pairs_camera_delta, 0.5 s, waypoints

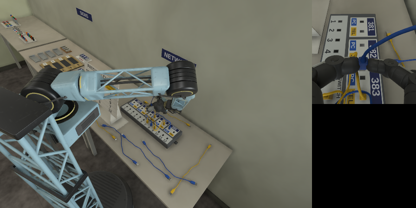R -38 10 1306, -61 1 79, 72 -42 55, 8, tips 0 -18 157, 30 96 176, 0 13 159, -30 94 176. Base. Camera 1050, 6 -72 -69

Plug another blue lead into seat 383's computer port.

position x=-3 y=+46 z=+41 rotation rx=+0.0 ry=+0.1 rz=-0.4 grip=-8 thumb thumb_x=+0 thumb_y=+15 thumb_z=-9 index index_x=+0 index_y=-1 index_z=+1 middle middle_x=+0 middle_y=-25 middle_z=-16 ring ring_x=+0 ring_y=+0 ring_z=+0
